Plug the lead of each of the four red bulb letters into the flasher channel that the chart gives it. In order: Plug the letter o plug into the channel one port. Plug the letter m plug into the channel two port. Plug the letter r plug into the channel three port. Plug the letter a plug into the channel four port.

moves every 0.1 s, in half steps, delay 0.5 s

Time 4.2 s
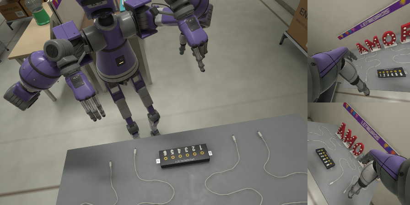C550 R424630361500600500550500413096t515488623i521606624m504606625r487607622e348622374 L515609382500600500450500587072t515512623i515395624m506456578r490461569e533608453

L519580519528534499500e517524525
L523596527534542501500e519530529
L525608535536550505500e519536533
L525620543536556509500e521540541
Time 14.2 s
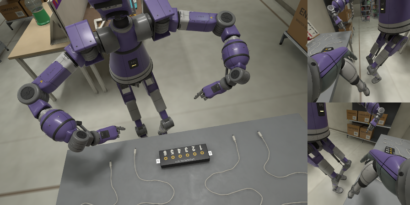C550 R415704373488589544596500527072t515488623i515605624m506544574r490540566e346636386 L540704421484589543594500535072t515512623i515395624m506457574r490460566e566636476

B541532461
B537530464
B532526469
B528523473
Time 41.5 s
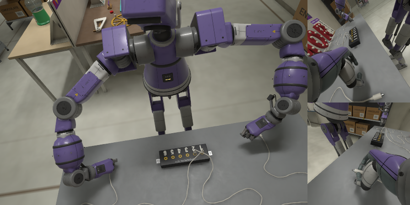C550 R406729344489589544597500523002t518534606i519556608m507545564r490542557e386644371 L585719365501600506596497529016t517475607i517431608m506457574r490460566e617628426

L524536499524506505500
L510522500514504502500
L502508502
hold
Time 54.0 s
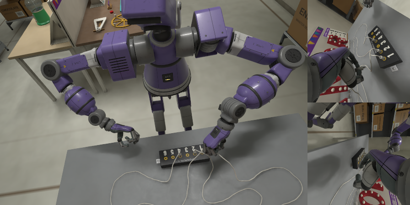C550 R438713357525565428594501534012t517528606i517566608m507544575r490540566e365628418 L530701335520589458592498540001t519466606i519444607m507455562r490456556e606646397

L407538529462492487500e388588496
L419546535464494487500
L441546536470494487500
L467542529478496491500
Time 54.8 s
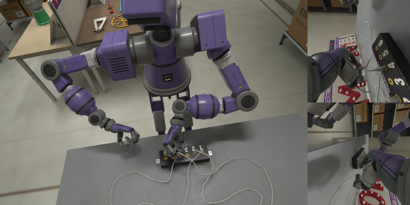C550 R438713357525565428594501534012t517528606i517566608m507544575r490540566e365628418 L491710340538552424587506548001t519466606i519444607m507455562r490456556e567682389

Lt500496498i500504498
hold
L500508500500500496500m500501501r500501501
L500520500500500488500
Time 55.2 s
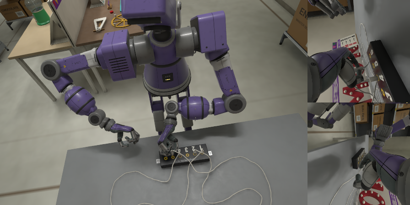C550 R438713357525565428594501534012t517528606i517566608m507544575r490540566e365628418 L489714343541545421587507549001t519466606i519444607m507455562r490456556e564685391

L500528500500500486500
L500526500
L500520502
L500516502
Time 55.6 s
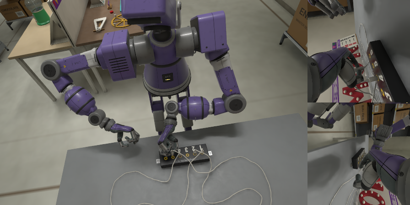C550 R438713357525565428594501534012t517528606i517566608m507544575r490540566e365628418 L489715343541545421587507549002t519466606i519444608m507455562r490456556e564685391

L500512500
L500508500e498498494
L500508500i501505497e498496494
Lt501495498i501506497e500498498
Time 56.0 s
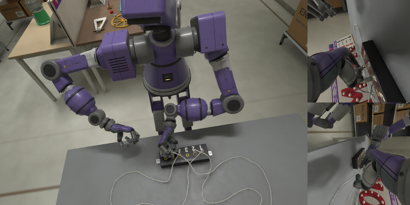C550 R438713357525565428594501534012t517528606i517566608m507544575r490540566e365628418 L489720343544542421587501549001t519466606i519444608m507456563r490457556e562686392

Lt501494498i501507497
Lt501493497i501508496r500499499
Lt502492497i502509496m500499499
L502508500t502486493i503513492m500499500r499500500
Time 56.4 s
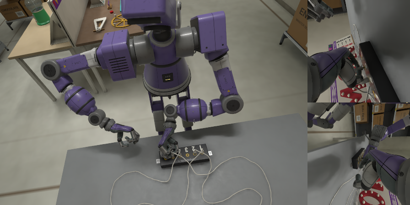C550 R438713357525565428594501534012t517528606i517566608m507544575r490540566e365628418 L488722343544542421587501549001t518466606i519444608m507456563r490457556e562686392

L504514502t503482490i504517488r500500501
L504520506t503481490i504518488
L504522506
L506524504t504482490r500500499
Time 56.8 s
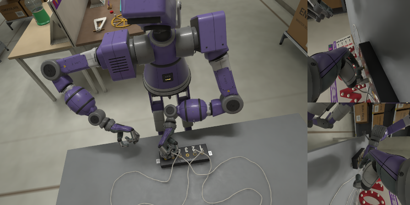C550 R438713357525565428594501534012t517528606i517566608m507544575r490540566e365628418 L488722343544542421587501549001t518465606i519444608m507455563r490457556e562686392

L506522504m500500499
hold
L504518506
L504514504
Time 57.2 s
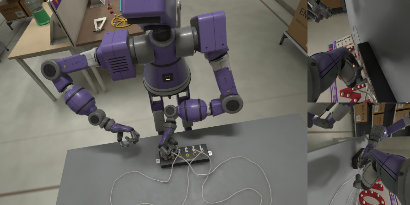C550 R438713357525565428594501534012t517528606i517566608m507544575r490540566e365628418 L489724343544542421587502549000t516464606i518444608m507455563r490457557e562686393

L504508504
L502502502
L502498500
L500496500t504482489
hold
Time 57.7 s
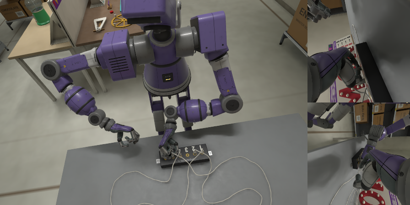C550 R438713357525565428594501534012t517528606i517566608m507544575r490540566e365628418 L489724343544542421587502549000t515464606i518443608m507455562r490457556e562686393

hold
L500502500t502484491i504516489
L500506500t501489494i502512493
Lt501496498i501504498
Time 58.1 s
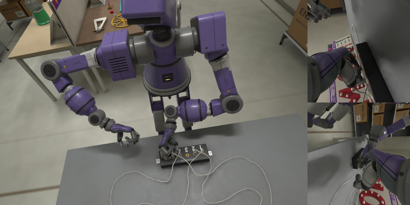C550 R438713357525565428594501534012t517528606i517566608m507544575r490540566e365628418 L489724343544543421587501549000t517464606i518444608m507455562r490457556e562686393

L502504500t500501500i498500500
Lt500501500i495499499
L502502500t501502500i498498499
Lt501503501i500498499
L500500502t500506500i499493499m500501502r500501502
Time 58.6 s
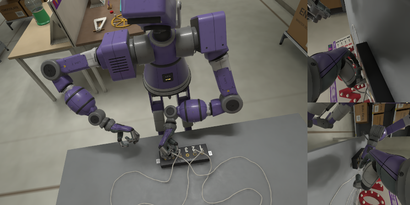C550 R438713357525565428594501534012t517528606i517566608m507544575r490540566e365628418 L489724343544542421587502549001t517464606i523443610m507455562r490457556e562686393

L494500512t500507501i499491499m500502506r500501505
L485498526t500504500i499494499m500502507r500503507
L479496537i500498500m500501507r500502507
L477494545m500500506r500501505e478512511
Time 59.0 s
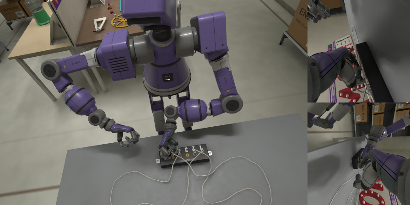C550 R438713357525565428594501534012t517528606i517566608m507544575r490540566e365628418 L489724343544542421587501549003t517466606i518441609m507455562r490457556e562687393

L476492549r500500503
L482486549m500500503r500500502
L500468558
L522448559
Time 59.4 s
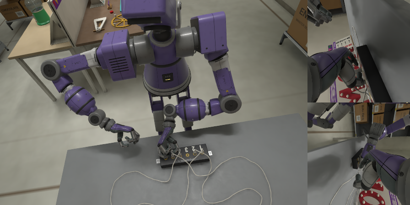C550 R438713357525565428594501534012t517528606i517566608m507544575r490540566e365628418 L486724348544542421587501549013t517473607i517433607m507457569r490460562e560688395

L545444545e540494509
L561448528e554484502
L562462512
L548480506
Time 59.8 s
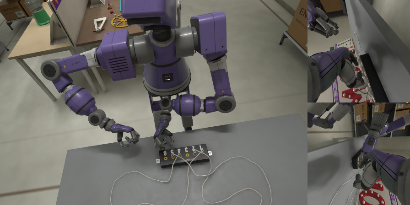C550 R438713357525565428594501534012t517528606i517566608m507544575r490540566e365628418 L483721357544542421587501549012t517472606i518434608m507457574r490460566e556690397

L526494503
hold
hold
hold
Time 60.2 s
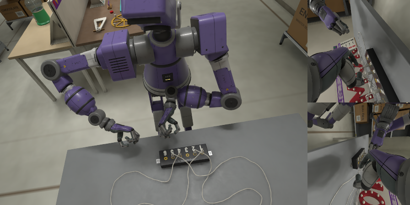C550 R438713357525565428594501534012t517528606i517566608m507544575r490540566e365628418 L492710366543543421587501549012t517472606i518434608m507457574r490460566e564689400

hold
hold
hold
hold
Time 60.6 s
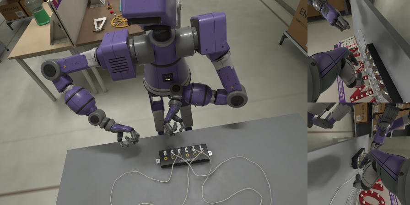C550 R438713357525565428594501534012t517528606i517566608m507544575r490540566e365628418 L497709366544542421587501549012t517472606i518434608m507457574r490460566e570687401

hold
hold
hold
hold
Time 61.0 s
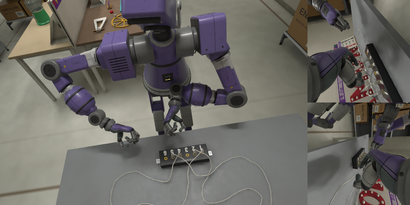C550 R438713357525565428594501534012t517528606i517566608m507544575r490540566e365628418 L497709366544542421587501549012t517472606i518434608m507457574r490460566e570687401

hold
hold
hold
hold
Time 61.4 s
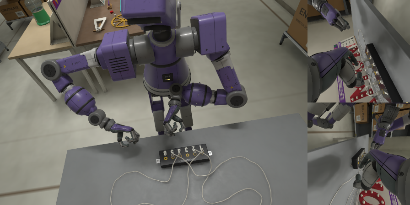C550 R438713357525565428594501534012t517528606i517566608m507544575r490540566e365628418 L497709366544542421587501549012t517472606i518434608m507457574r490460566e570687401

done
